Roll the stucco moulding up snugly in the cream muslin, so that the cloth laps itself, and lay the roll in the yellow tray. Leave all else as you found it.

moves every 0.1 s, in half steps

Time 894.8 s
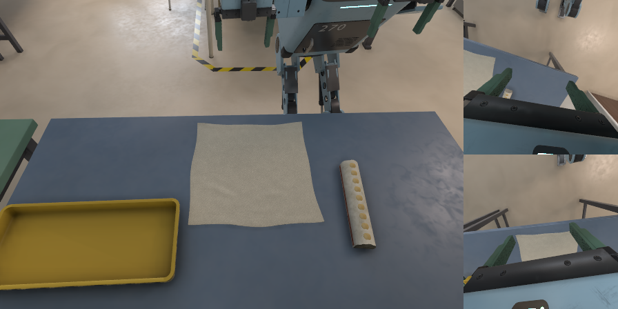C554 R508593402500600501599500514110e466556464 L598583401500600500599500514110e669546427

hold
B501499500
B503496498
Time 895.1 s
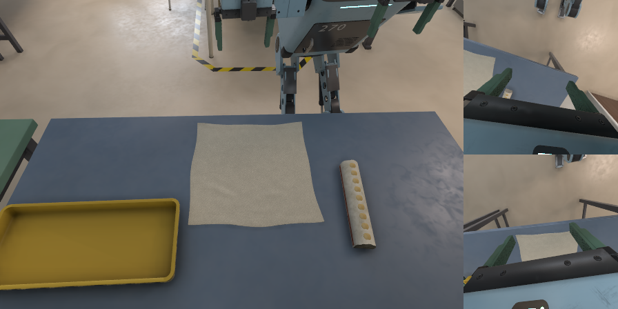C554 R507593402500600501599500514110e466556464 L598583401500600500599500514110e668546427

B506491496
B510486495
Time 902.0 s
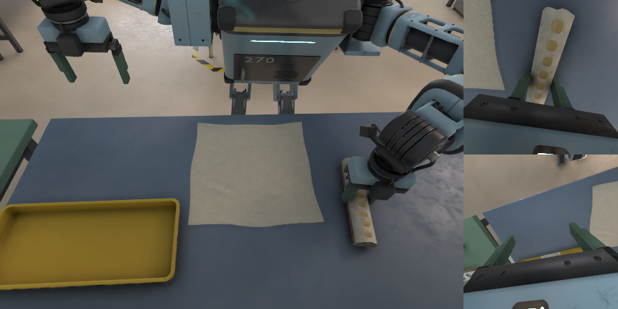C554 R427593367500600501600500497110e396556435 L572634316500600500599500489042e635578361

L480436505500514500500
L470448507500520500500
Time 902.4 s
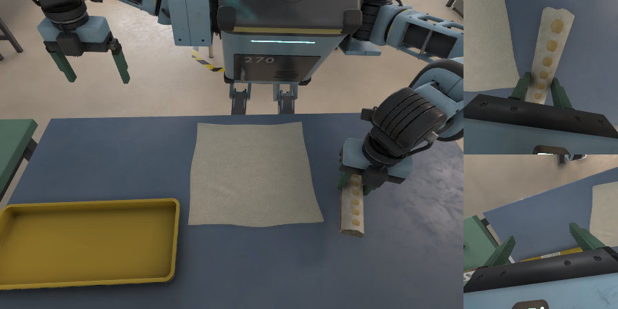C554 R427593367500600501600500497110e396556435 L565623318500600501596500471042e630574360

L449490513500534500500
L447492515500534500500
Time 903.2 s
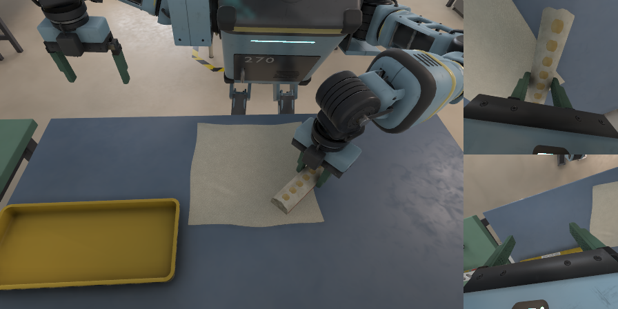C554 R427593367500600501600500497110e396556435 L544621323500600500569500428042e614573355

L449492513500534500500
L449492513499534501500
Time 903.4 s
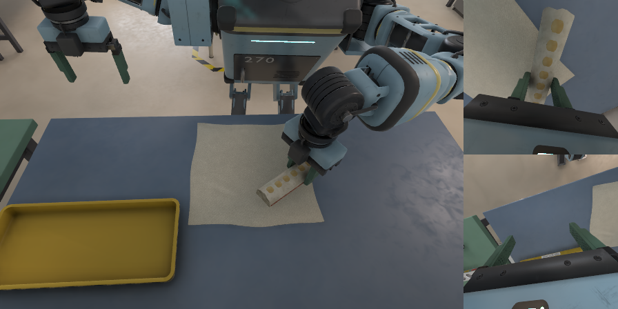C554 R427593367500600501600500497110e396556435 L537620325500600500556500417042e609573355

L449492513499536501500e458496497
L449492513500536500500e455490499
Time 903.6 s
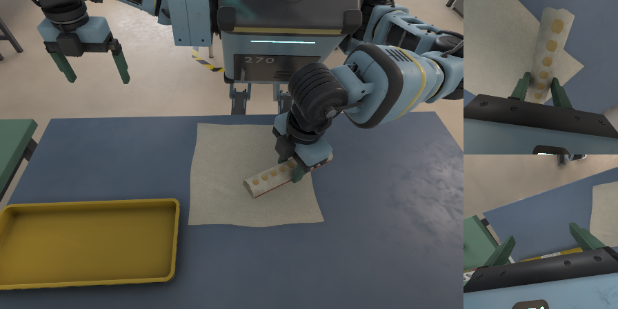C554 R427593367500600501600500497110e396556435 L531620326500600500544500410042e604572354

L449492513500536500500
L449492513500536500500
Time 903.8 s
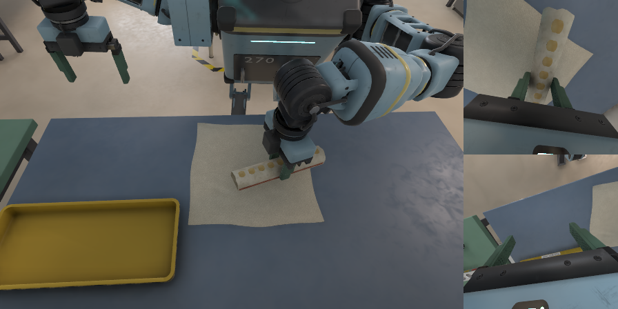C554 R427593367500600501600500497110e396556435 L527619327500600500534500406042e599572354

L450492512500534500500
L450492512499534501500
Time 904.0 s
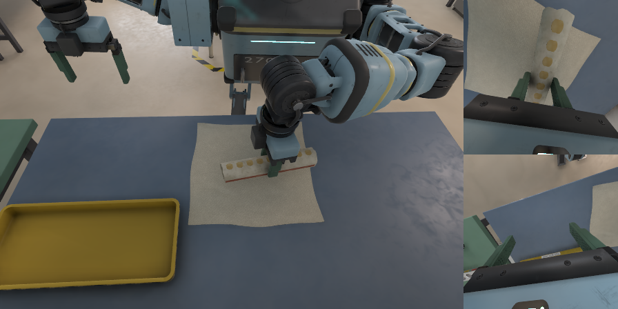C554 R427593367500600501600500497110e396556435 L520618329500600501518501402042e594572354

L453494512499532501500
L463494511500524500500
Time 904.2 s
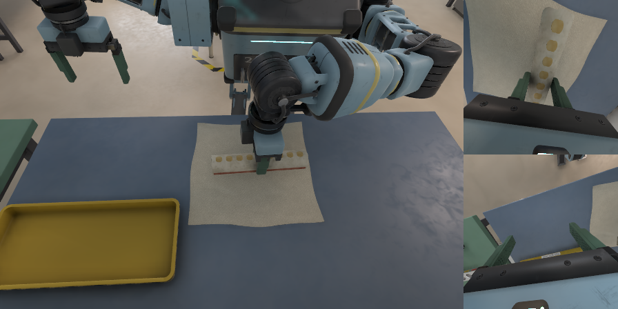C554 R427593367500600501600500497110e396556435 L515618330500600500507500400042e589572354

L476494507500516500500
L489496503
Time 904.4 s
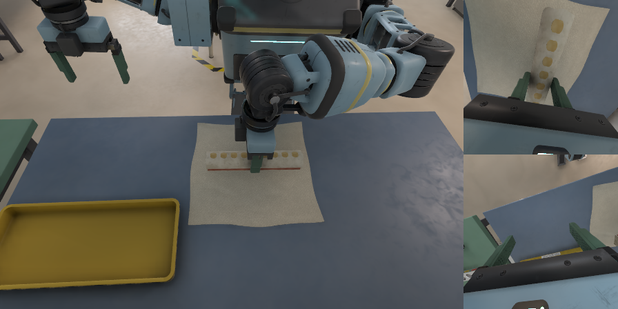C554 R426593367500600501600500497110e396556435 L513618331500600500502500400042e586572355

L497498500500502500500
hold
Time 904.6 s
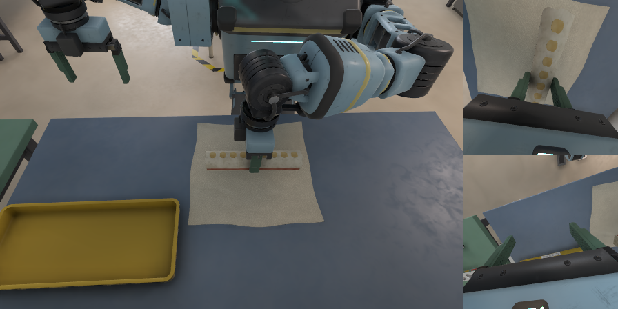C554 R427593367500600501600500497110e396556435 L513618331500600500501500400042e586572355

hold
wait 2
R496500501
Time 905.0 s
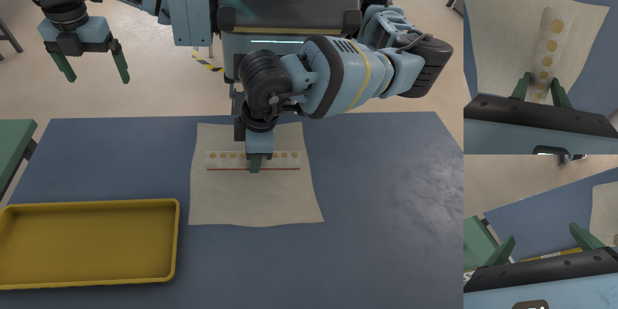C554 R427593367500600501600500497110e396556435 L513618331500600500501500400042e585572355

R491502503499498499500
R489504503499496499500e494512508
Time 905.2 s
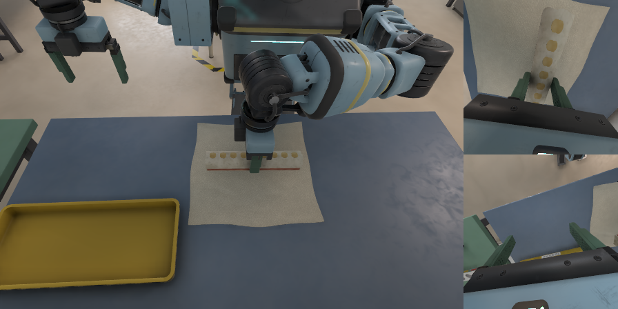C554 R425593368501600500600499498110e396557436 L513618331500600500502500400042e586572355

R486504505499494499500e494512511
R483506505497492497500e493518510
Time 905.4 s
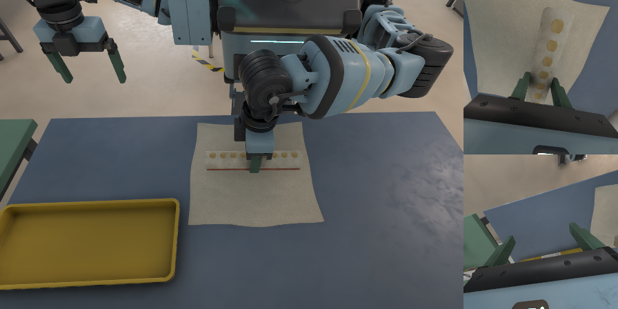C554 R424594368501600499600499501110e395559437 L513618331500600500502500400042e586572355

R480508505497490497500e491522511
R477512505499490496500e490528510
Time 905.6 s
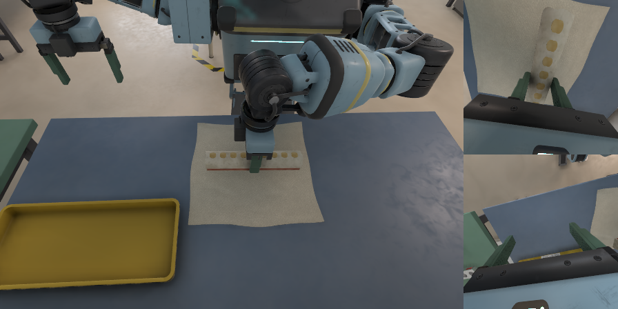C554 R422595369503600499600497505110e394561438 L513618331500600500502500400042e586572355

R479512504499488496500e489532508
R479516504496484496500e489536508
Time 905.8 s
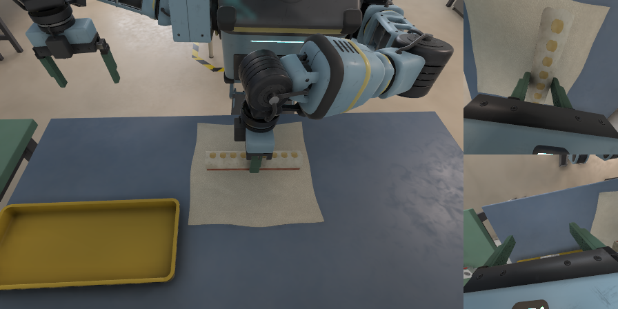C554 R420596369504600498600496509110e393565439 L513618331500600500502500400042e586572355

R480518503496482496500e489540508
R482520501497480494500e489546500
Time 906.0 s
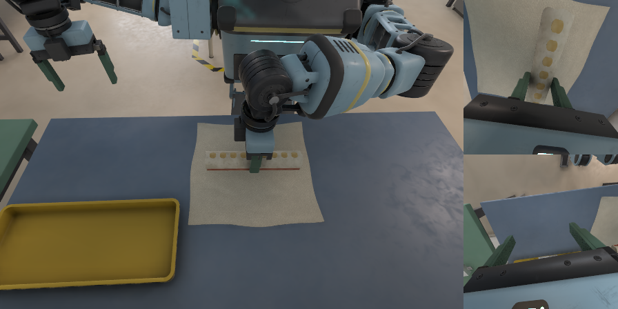C554 R417599369507600497598494518110e391569440 L513618331500600500501500400042e586572355

R484524498497478494500e490546496
R489526494496474496500e492544494
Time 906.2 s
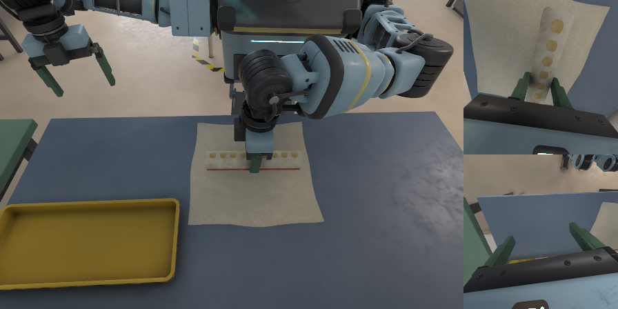C554 R416601369509600496597492524110e390575440 L513618331500600500502500400042e586572355

R494526491496470496500e493548484
R499526487496468496500e493550479
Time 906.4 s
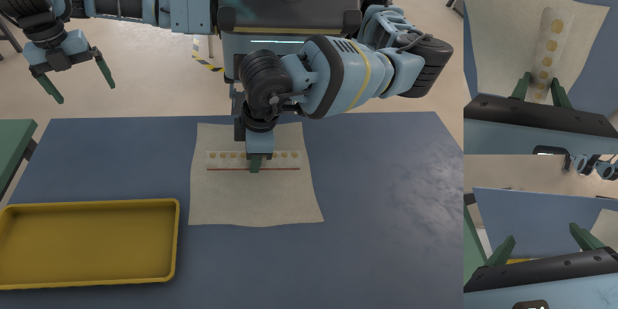C554 R415604368512599496592490538110e389580438 L513618331500600500502500400042e586572355

R504526482494466497500e495546472
R510524476494464497500e499548465
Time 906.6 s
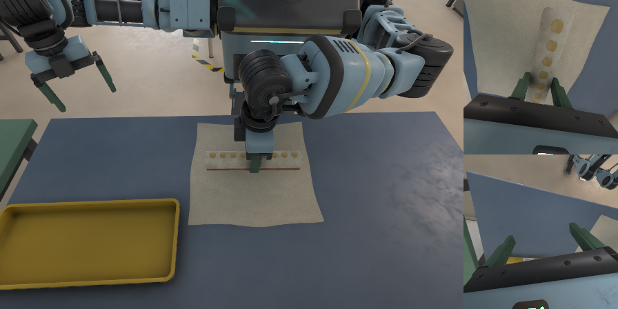C554 R416607365514599495586490550110e389585435 L513618331500600500502500400042e586572355

R516522471494460497500e501546455
R522520462494460497500e504536449
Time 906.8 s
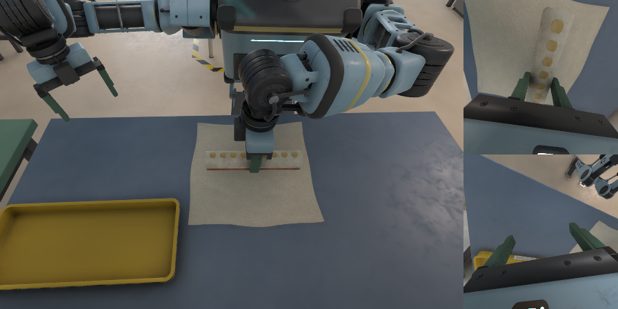C554 R418609362516599496577490563110e389590431 L513618331500600500502500400042e586572355

R529520455494460497500e509530441 L501498501500502500500
R537516450496460496500e512524435
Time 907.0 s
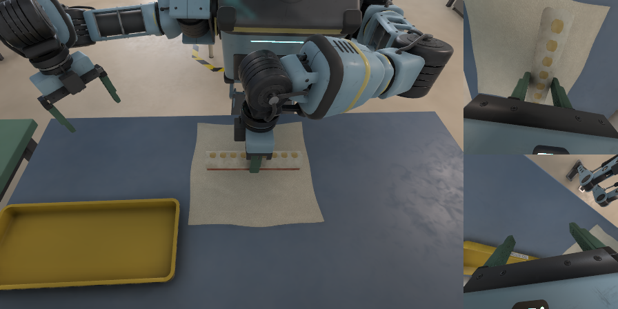C554 R420611358517598496569490572110e390594424 L513618331500600500501500400042e586572355

R545514443496462493500e518520430 L500496500
R550514437496464493500e521512430
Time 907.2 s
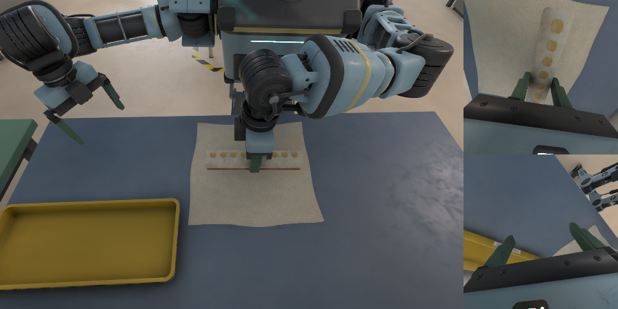C554 R427613350521598498554490583110e392596416 L513618331500600500501500400042e586572355

R556514434497464491500e525504428
R557508436499468493500e528494428
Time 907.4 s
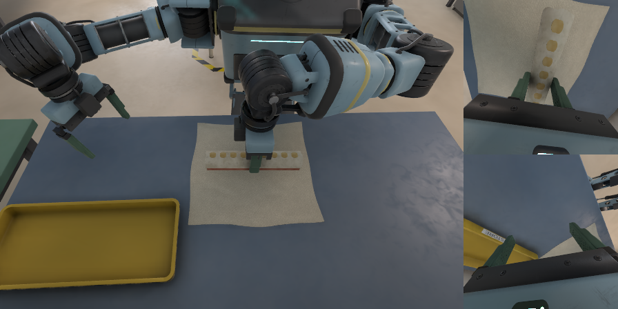C554 R433614343524597501542488590110e395597408 L513618331500600500501500400042e586572355

R557504436499472496500e532482427
R557500439499474499500e533480434
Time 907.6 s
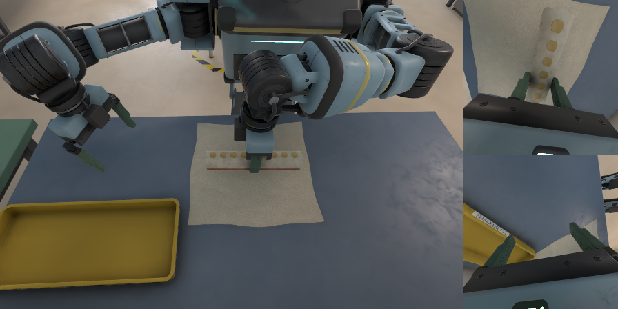C554 R439614336525597504532488594110e398595400 L513618331500600500501500400042e586572355

R555498441497476500500e535470438
R550496446497478503500e538468441
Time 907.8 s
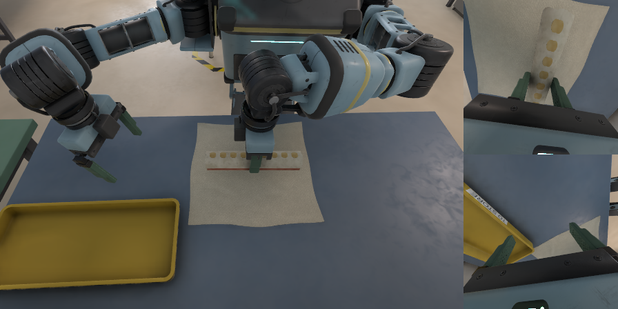C554 R445614329524597506524489596110e402592393 L513618331500600500501500400042e586572355

R546490450497480506500e537466450
R542488454497482508500e537460455
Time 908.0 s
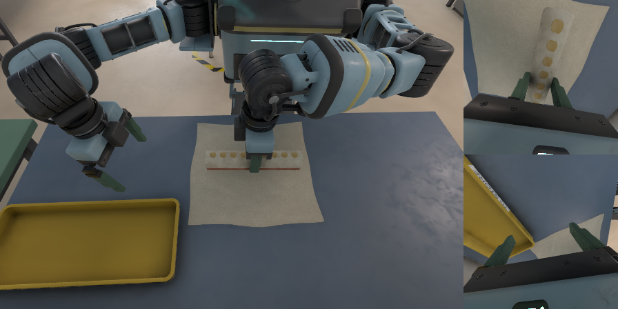C554 R450613324521597507517490598110e407588387 L513618331500600500501500400042e586572355

R535486458496484510500e534458464
R530484462494484511500e533458468
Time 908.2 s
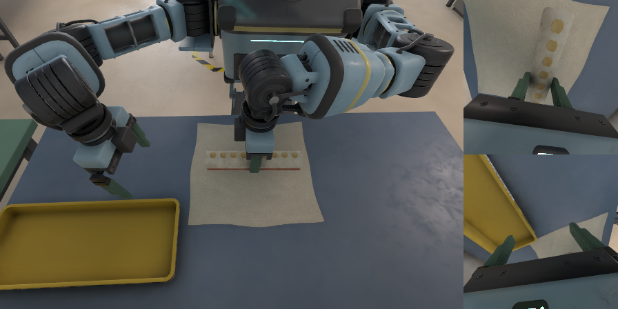C554 R454611319517598506511492599110e411584383 L513618331500600500501500400042e586572355

R525482465494486511500e534456472 Le500500500
R519482468494490511500e531458478
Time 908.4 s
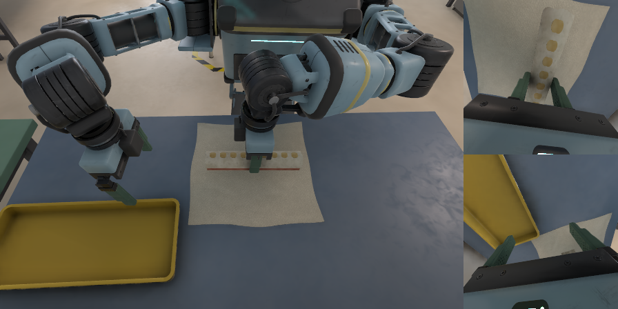C554 R456609316512599505506494600110e415579379 L513618331500600500501500400042e586572355

R515480472494492511500e529460483
R512478475494492511500e529466483
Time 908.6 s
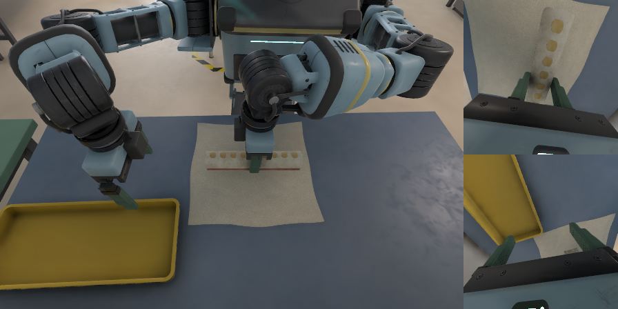C554 R458607313508600504503496600110e418574377 L513618331500600500501500400042e586572355

R507480479496494510500e524472488
R506484483496496510500e521472490
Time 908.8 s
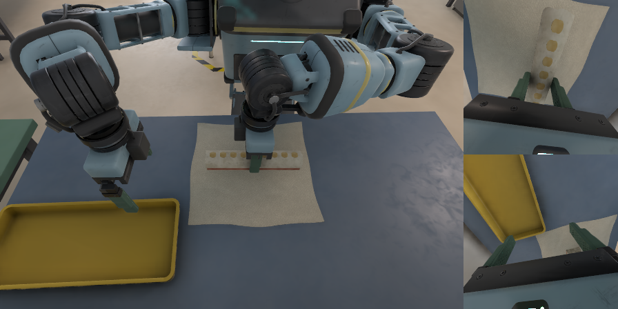C554 R458606311505600503501497600110e421571376 L513618331500600500501500400042e586572355

R503486486496496507500e516474496
R502488490497496506500e511484497
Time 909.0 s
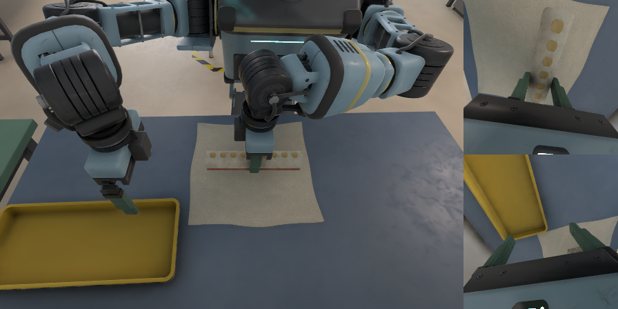C554 R459604309502600501500499600110e423568375 L513618331500600500501500400042e586572355

R500492494e507490499
R501496496499500501500
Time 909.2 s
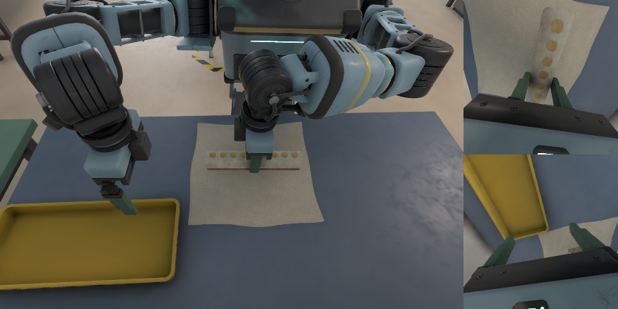C554 R459603308501600501499499600110e424567375 L513618331500600500501500400042e586572355

R501498499499500501500
hold
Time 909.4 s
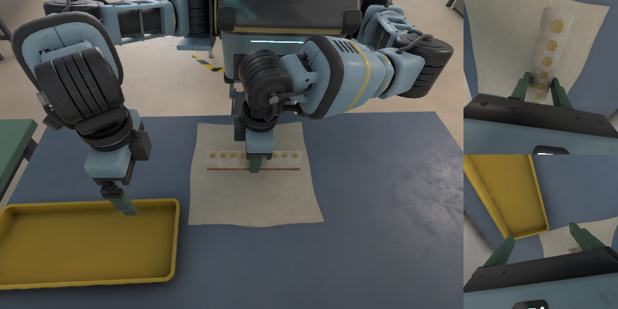C554 R459603308500600500499500600110e424567375 L513618331500600500501500400042e586572355

hold
L500500500
L499512501
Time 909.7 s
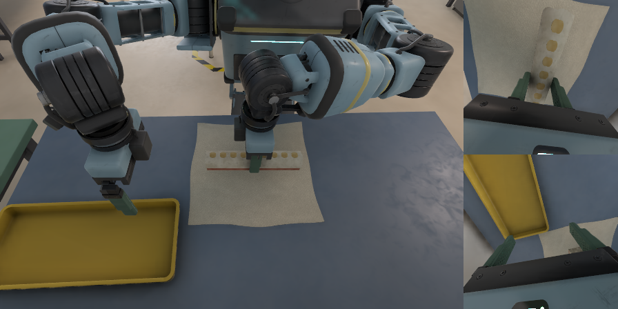C554 R459603308500600500499500600110e424567375 L513618331500600500501500400042e586572355

R500500500 L499528504e504506499
L498550507
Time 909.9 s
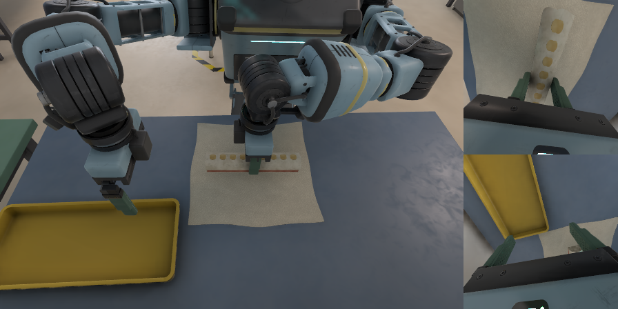C554 R459603308500600500499500600110e424567375 L513621331500600500501500400042e586573355

L500564508
L498562507
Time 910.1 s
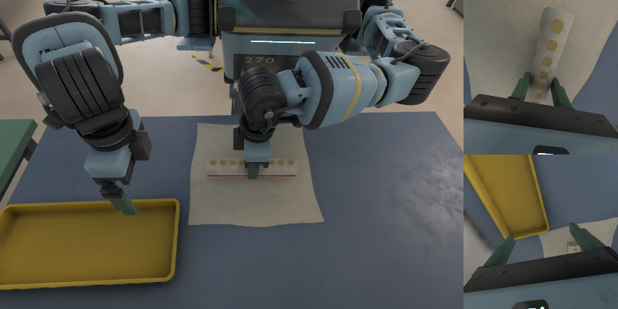C554 R459603308500600500499500600110e424567375 L513626332500600500501500400042e587577354

L499548504
L500528503
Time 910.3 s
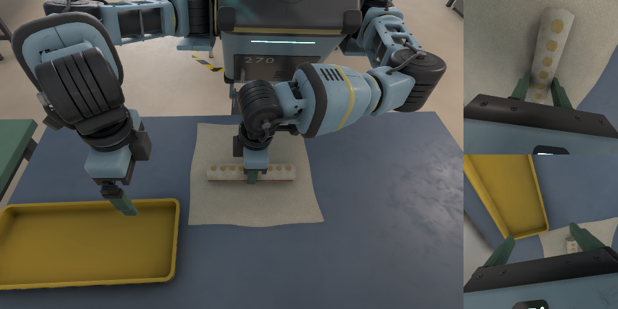C554 R459603308500600500499500600110e424567375 L512634333500600500501500400042e587580353

L501514501497500500518
L500506500
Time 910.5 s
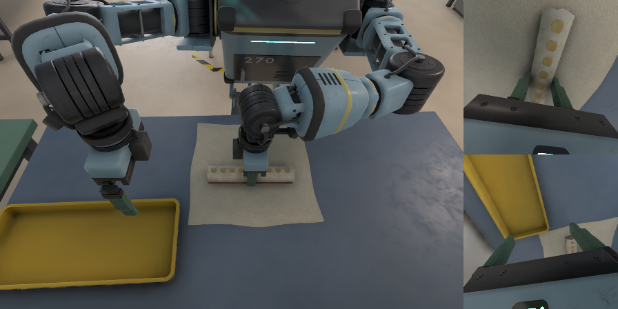C554 R459603308500600500499500600110e424567375 L512636333500600500501500400042e587581353

L500502500500500500500
hold
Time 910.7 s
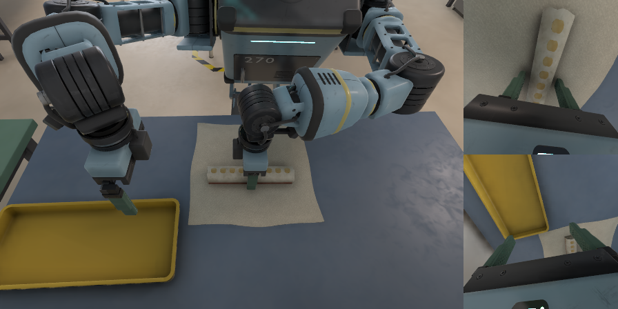C554 R459603308500600500499500600110e424567375 L512636333500600499501499400060e587581353

hold
hold
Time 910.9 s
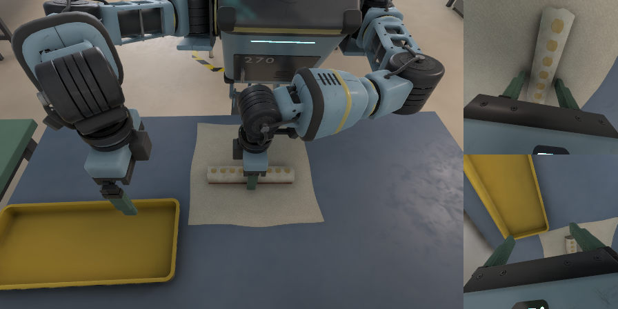C554 R459603308500600500499500600110e424567375 L512636333500600500501500400060e587581353

R506504500500500500471 L500486500
R513510499500500500460 L501472499
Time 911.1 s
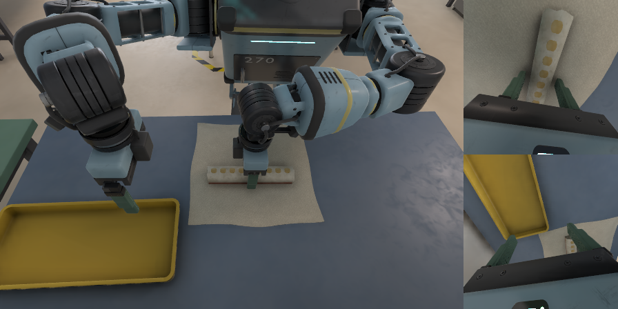C554 R460604308500600500499500600094e424567375 L512634333500600500501500400060e587581353

R524522499500500500460 L510458493
R534532498500500500460 L523454481500500500496e516472502
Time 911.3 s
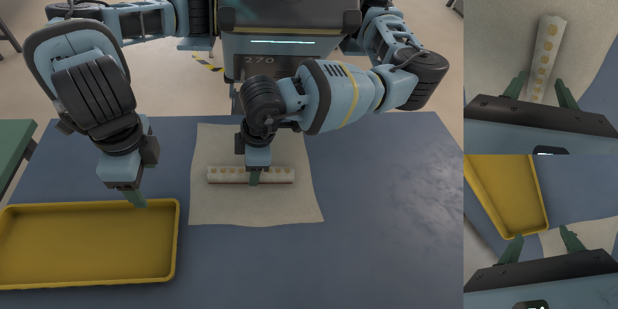C554 R462606308500600500499500600066e425568374 L514629332500600499501499400057e588579353

R547542496500500500460 L544468462e530480499
R555550497500498500470 L563488447500500500486e544494496
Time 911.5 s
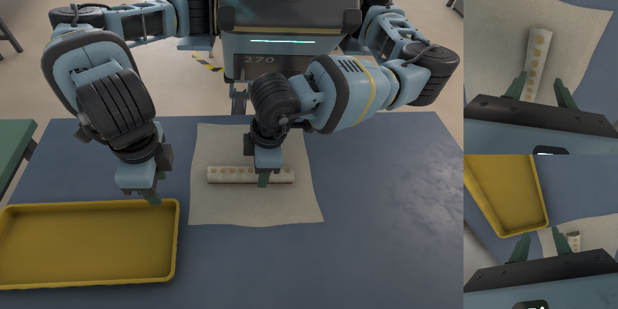C554 R468611308500600500499500600037e426569372 L519627327500600499501499400049e591576353

R559554495 L574500439e551502495
R558554497 L574506439500500500486
